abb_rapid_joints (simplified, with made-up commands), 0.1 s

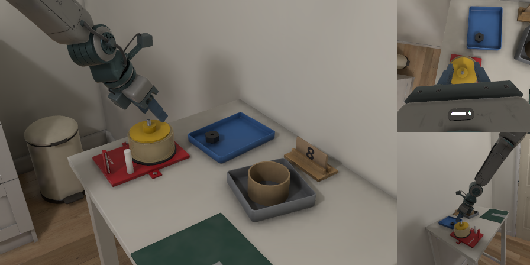R joints -4 19 6 124 -26 5 25, 572 84 974, 53 8 -84, 16 -99 0, 50. Torso joints 519. Base. Camera 159 -698 1457, 48 70 -53, 81 -58 -4
MoveAbsJ [-3.8,18.8,6.4,124.1,-25.8,5.2,25.4], v10, fine, tool0;
g_MoveTo 50.0;
Set_torso [519.4];
Set_base [0.0,0.0,0.0];

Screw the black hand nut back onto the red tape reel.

MoveAbsJ [3.7,23.5,13.6,113.4,-15.2,18.6,13.1], v500, fine, tool0;
